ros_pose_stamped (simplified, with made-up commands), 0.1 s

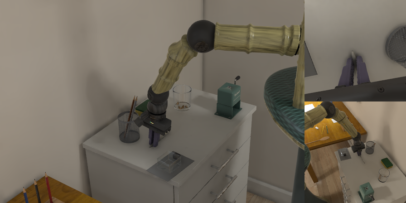R 342 518 14, 11 10 -99, 70 70 15, 9. Camera -1083 703 986, 87 -11 -48, -16 -99 -5
pose: {position: {x: 0.3417, y: 0.5178, z: 0.0141}, orientation: {x: 0.381, y: 0.922, z: 0.068, w: 0.030}}
gripper: {position: 0.0086}

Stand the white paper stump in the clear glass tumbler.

pose: {position: {x: 0.3419, y: 0.5179, z: 0.0297}, orientation: {x: 0.380, y: 0.922, z: 0.068, w: 0.030}}
gripper: {position: 0.0071}
